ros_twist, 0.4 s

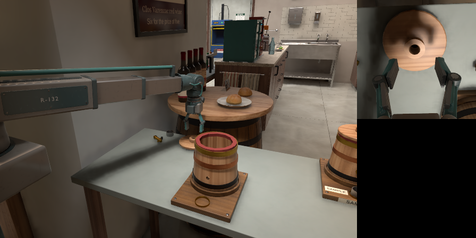R 780 -300 89, 0 0 -100, 0 -100 0, 64. Base. Camera -225 -718 557, 84 42 -36, 44 -90 -2

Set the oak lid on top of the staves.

twist: {linear: {x: 0.004, y: 0.001, z: -0.006}, angular: {x: 0.00, y: 0.00, z: 0.00}}
gripper: {position: 0.064}
cmd_vel: {linear: {x: 0.000, y: 0.000}, angular: {z: 0.000}}
